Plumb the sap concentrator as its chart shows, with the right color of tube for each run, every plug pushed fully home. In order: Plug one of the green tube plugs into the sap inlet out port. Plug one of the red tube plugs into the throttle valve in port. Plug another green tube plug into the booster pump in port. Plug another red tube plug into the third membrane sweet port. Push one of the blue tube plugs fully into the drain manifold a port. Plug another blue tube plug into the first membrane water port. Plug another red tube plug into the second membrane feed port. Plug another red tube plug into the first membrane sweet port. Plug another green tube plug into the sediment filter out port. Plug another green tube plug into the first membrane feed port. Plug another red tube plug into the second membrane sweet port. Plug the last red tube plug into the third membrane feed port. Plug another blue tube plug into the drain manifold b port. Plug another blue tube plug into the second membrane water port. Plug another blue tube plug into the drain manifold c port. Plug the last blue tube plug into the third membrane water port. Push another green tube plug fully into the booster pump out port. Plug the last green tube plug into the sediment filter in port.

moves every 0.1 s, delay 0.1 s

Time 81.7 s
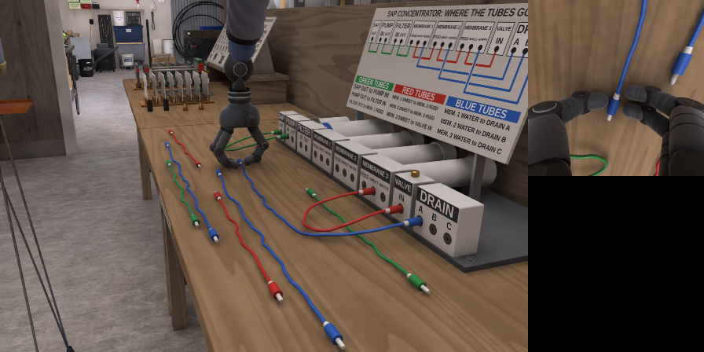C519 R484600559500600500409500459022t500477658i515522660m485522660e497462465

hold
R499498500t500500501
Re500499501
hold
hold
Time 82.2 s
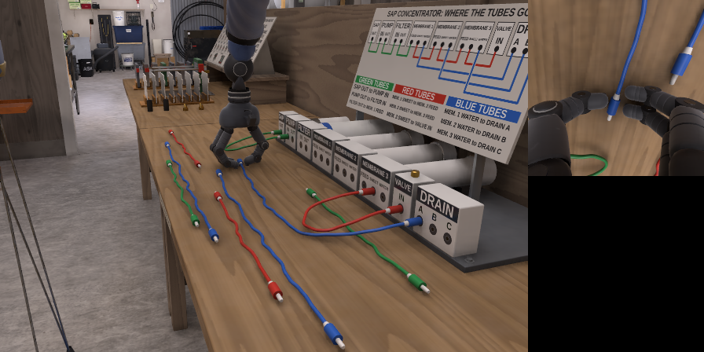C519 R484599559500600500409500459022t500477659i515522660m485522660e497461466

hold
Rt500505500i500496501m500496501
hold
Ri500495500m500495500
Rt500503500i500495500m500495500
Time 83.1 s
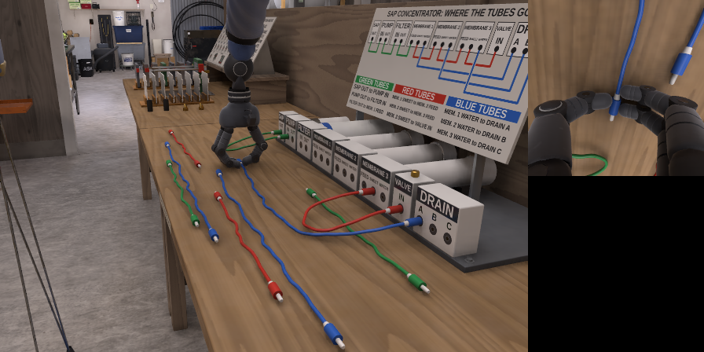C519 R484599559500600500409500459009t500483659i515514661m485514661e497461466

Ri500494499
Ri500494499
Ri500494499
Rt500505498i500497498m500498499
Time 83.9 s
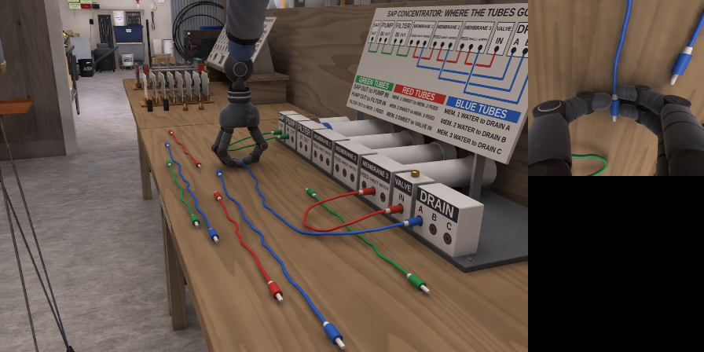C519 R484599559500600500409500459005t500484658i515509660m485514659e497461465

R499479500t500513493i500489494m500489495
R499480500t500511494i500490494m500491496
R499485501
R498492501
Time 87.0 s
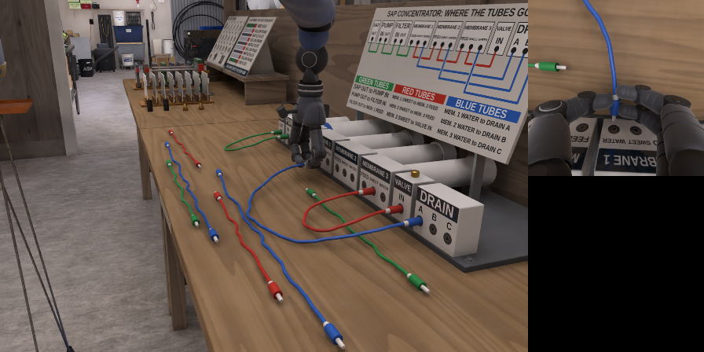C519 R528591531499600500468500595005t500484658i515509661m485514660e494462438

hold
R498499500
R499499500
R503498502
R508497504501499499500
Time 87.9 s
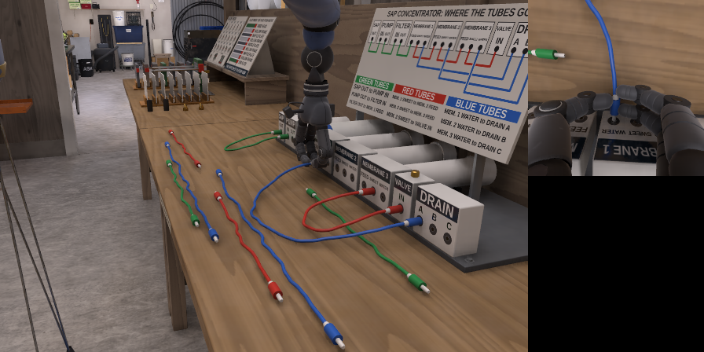C519 R533591533500600500466500594005t500484658i515509661m485514660e495462441

R506498503
R509498503500499499500t500514492i500487492m500489494
R510498504500498499500t500515491i500486491m500487493e501497508
R511497504t500517490i500484491m500486493
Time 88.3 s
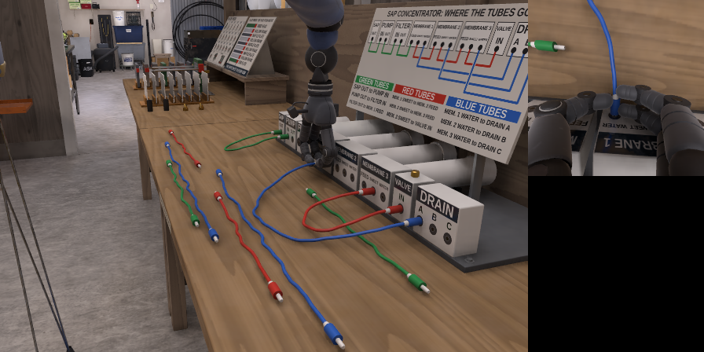C519 R535591534500600500465500594005t500484658i515509661m485514660e495462443

R511497504501500499500
R508498503501500499500m500486492
R506498502
R503498502
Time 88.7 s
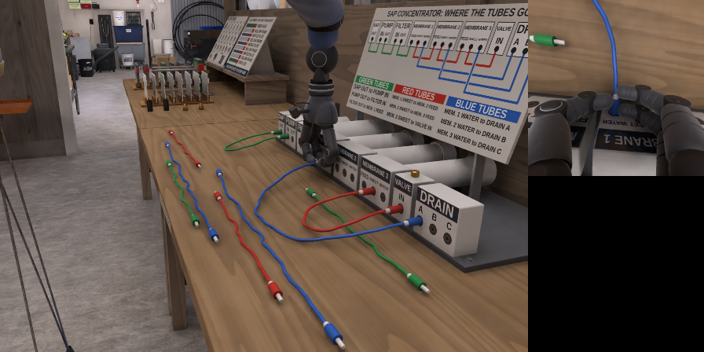C519 R536591534501600501464500593005t500485658i515509661m485514660e495462443

R500498501
R498499500
R497499500
hold
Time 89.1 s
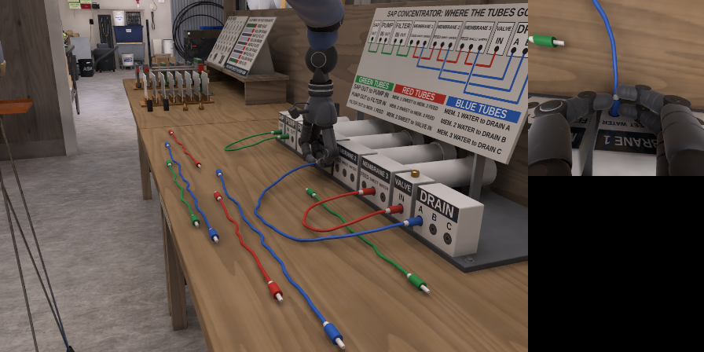C519 R536591534501600501464499593004t500485658i515509661m485514660e495462442

hold
Rt500515491i500486491m500487493
Rt500507495i500495495m500495496
R498498500500501500500t500497500i500507498m500504499
Rt500493500i500512499m500507500
Rt500492501i500512499m500507500
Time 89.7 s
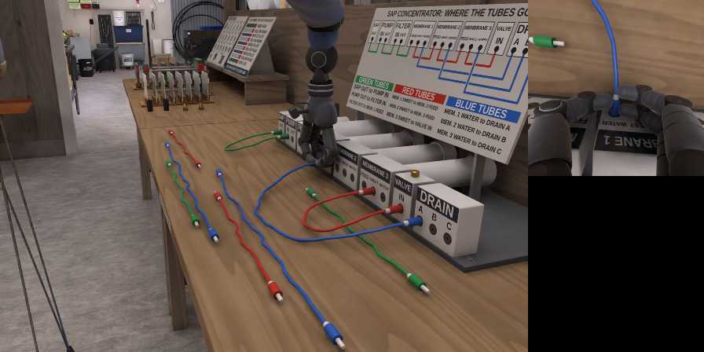C519 R536591534501600501465499594009t500483658i515513660m485516660e495462441

R498497500500501500500i500507500m500506501
R494488499t500498500m500502500
R489478498500501500500
R481471495499508500500
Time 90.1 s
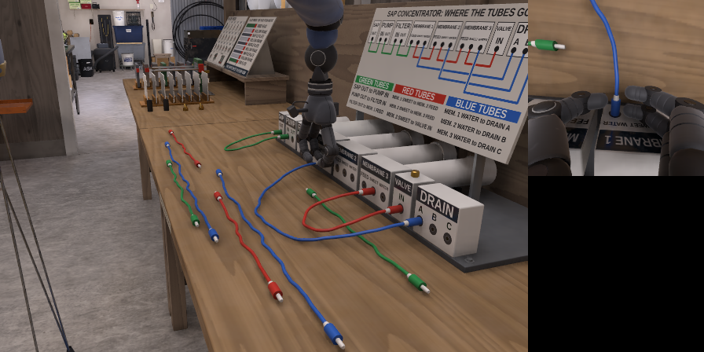C519 R534588533501600501466499594023t500476658i515522660m485522660e494460439

R472468493499517501500
R462472499500522501500e497494486
R454481506500524501500e499488495
R450489514499524501500e503489508
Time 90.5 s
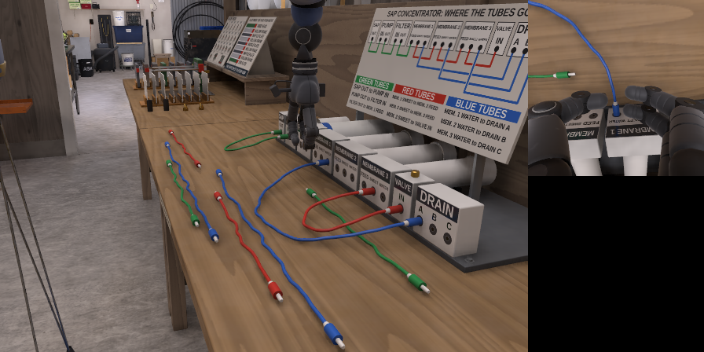C519 R520577532501600501492499600023t500476658i515522660m485522660e493455433

R448496520499524501500
R447501522500524501500e504503516
R448502521500523501500e505493521
R448503521500523501500
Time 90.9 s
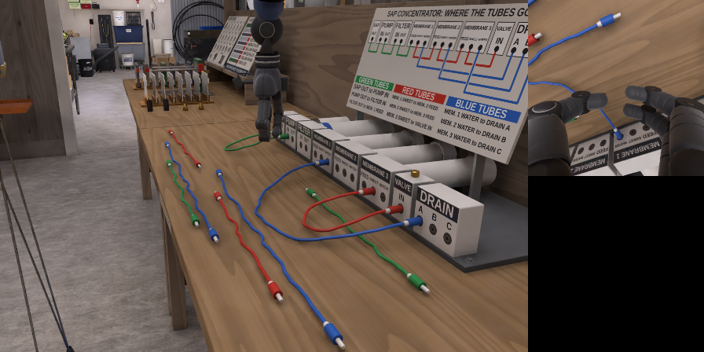C519 R498575540501600500529499596023t500476658i515522660m485522660e495453441

R448505520500523501500e505506524
R448508520500523501500e504511525
R449509521500522501500e503514527
R451510520500521501500e503515528
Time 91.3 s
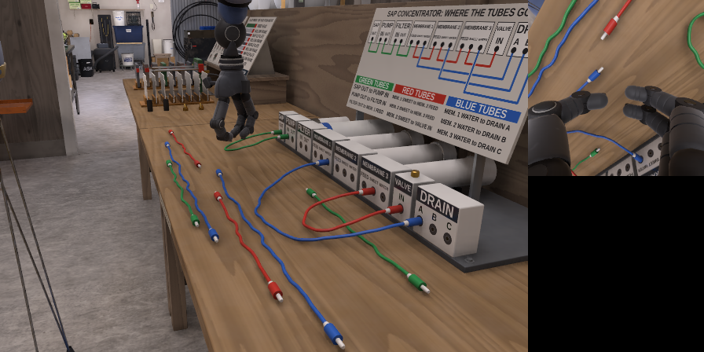C519 R475579549501600500560500580023t500476658i515522660m485522660e497456453

R455510518501520500500e502514526
R465508513500515500500
R478501509500510501500
R489501504
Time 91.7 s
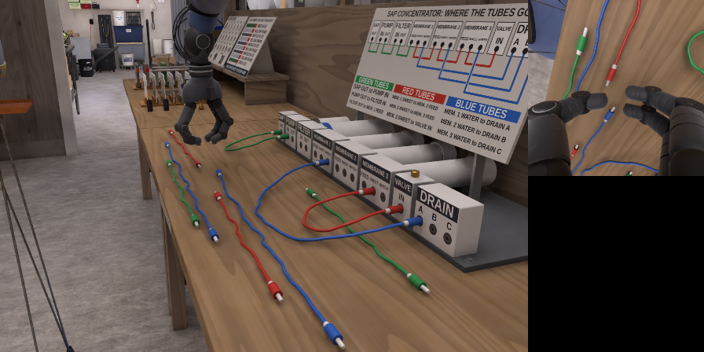C519 R458583556501600500579500562023t500476658i515522660m485522660e497461464

R496500501
hold
hold
R496508504500502500500
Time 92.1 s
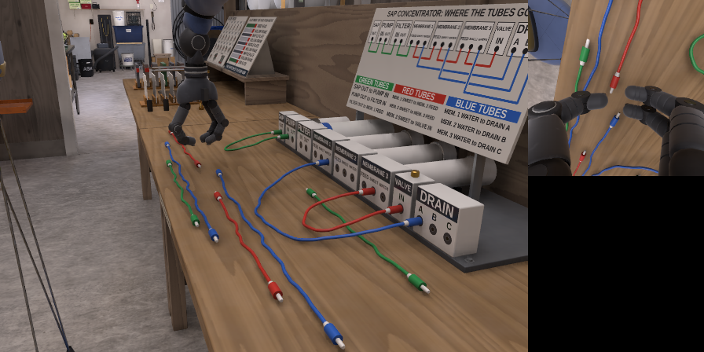C519 R457583557500600500580500560023t500476658i515522660m485522660e497462464

R494519508500503500500
R493528510500503499500
R492531509500503499500e498521512
R494525505e498516507
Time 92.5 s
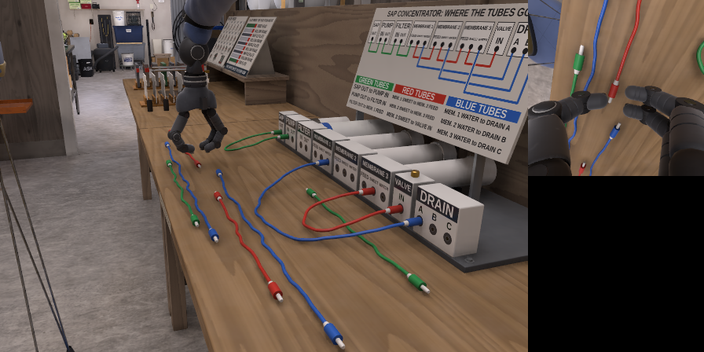C519 R455593560500600500583500556023t500477658i515522660m485522660e497470471

R498514502
R498506499501500500500
R498501500
hold
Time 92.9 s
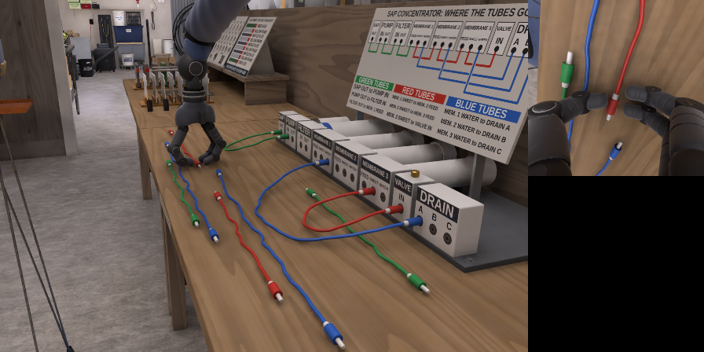C519 R454599561500600500583500555023t500477658i515522660m485522660e496472471

hold
hold
hold
Rt500506500i500495500m500495500
hold
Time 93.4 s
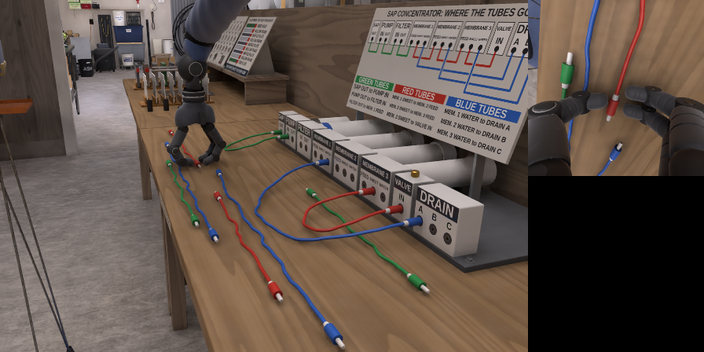C519 R454599561500600500583500555021t500478658i515521660m485521660e496472471

Rt500505500i500495500m500495500
Rt500503500i500495500m500495500
Rt500502500i500495500m500495500
Rt500503500i500495500m500495500
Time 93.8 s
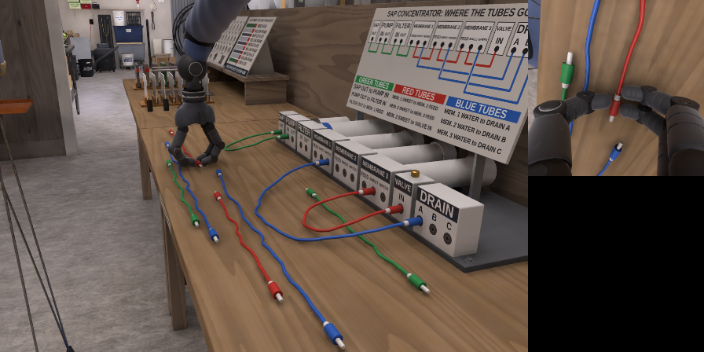C519 R454599561500600500583500555010t500483659i515515660m485515660e496472471

Rt500498500i500495500m500500499
Ri500494500m500501500
Ri500494499
Ri500494499
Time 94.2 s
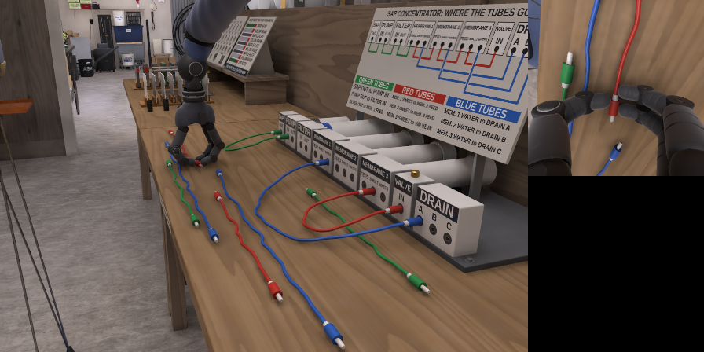C519 R454599561500600500583500555010t500480659i515510661m485515660e496472471

Ri500494500
Ri500494500
Rt500502499i500499499m500499499
Rt500509496i500495496m500494497
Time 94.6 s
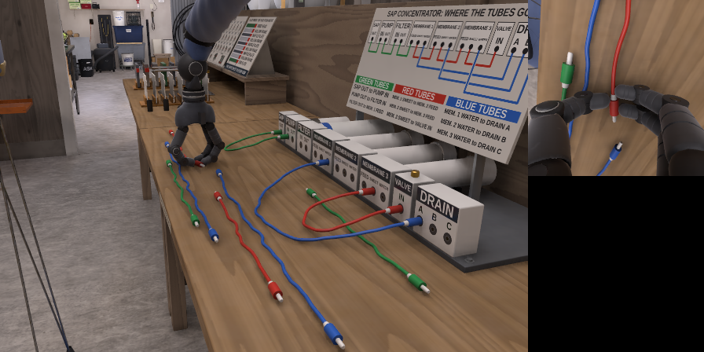C519 R454599561500600500583500555009t500480659i515507661m485515660e496472471

Rt500515492i500490493m500489494
Rt500518490i500486491m500486493
R499494500
R499485500m500486493
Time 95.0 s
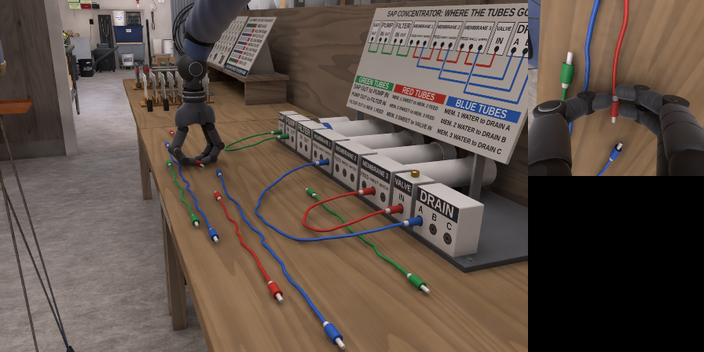C519 R454599561500600500583500555003t500485657i515507660m485513659e496472471

R499480500i500486491
R499480500t500515491
R498485500
hold
